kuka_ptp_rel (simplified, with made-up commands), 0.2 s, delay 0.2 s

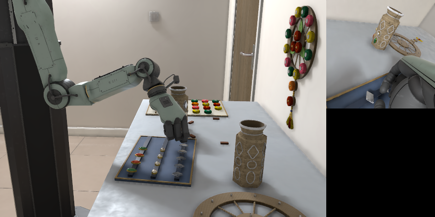R joints -48 7 107 -24 -84 54, 482 353 36, 1 17 -98, 99 -11 -1, 6, tips 22 38 129, 24 75 131, 8 52 90, -13 48 80. Torso joints 644. Camera 1261 -188 431, -82 50 -29, 52 85 1

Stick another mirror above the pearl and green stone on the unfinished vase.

PTP_REL {A1 -0.19, A2 0.21, A3 -2.04, A4 -0.19, A5 1.58, A6 0.92}
GRIP(6.5)
